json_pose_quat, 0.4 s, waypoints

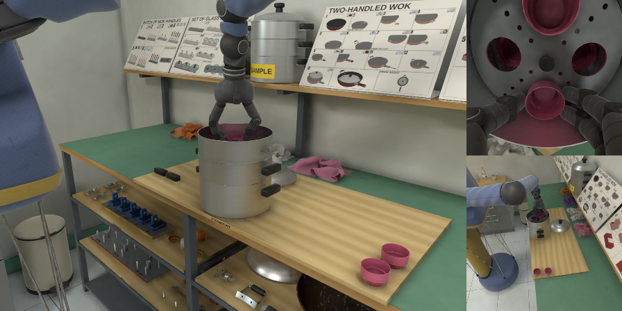R 684 -88 204, 13 14 -98, -72 69 0, 48, tips 0 -36 177, 15 34 178, -15 34 178. Camera -44 -806 473, 68 67 -31, 70 -71 0
{"arm": {"position": [0.684, -0.088, 0.204], "rotation": [0.087, -0.391, 0.916, 0.037], "gripper": 0.048, "thumb": [0.000, -0.036, 0.177], "index": [0.015, 0.034, 0.178], "middle": [-0.015, 0.034, 0.178]}}

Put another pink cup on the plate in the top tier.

{"arm": {"position": [0.684, -0.088, 0.203], "rotation": [0.089, -0.391, 0.916, 0.036], "gripper": 0.056, "thumb": [0.000, -0.041, 0.177], "index": [0.015, 0.039, 0.178], "middle": [-0.015, 0.039, 0.179]}}
